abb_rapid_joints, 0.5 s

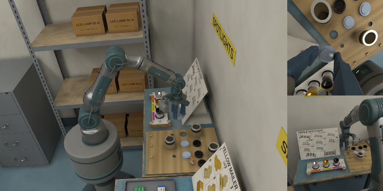R joints -3 26 102 -4 57 -116, 542 17 119, -9 -6 -99, -85 -52 10, 48. Torso joints 101. Base. Camera 389 -1159 1183, -2 80 -60, 99 -5 -10
MoveAbsJ [-3.3,25.8,102.3,-3.5,56.9,-116.0], vmax, fine, tool0;
g_MoveTo 47.7;
Set_torso [101.4];
Set_base [0.0,0.0,0.0];

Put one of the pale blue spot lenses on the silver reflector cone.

MoveAbsJ [-16.9,23.6,105.4,-1.6,56.6,-103.5], vmax, fine, tool0;
g_MoveTo 44.1;
Set_base [0.0,-0.2,0.0];
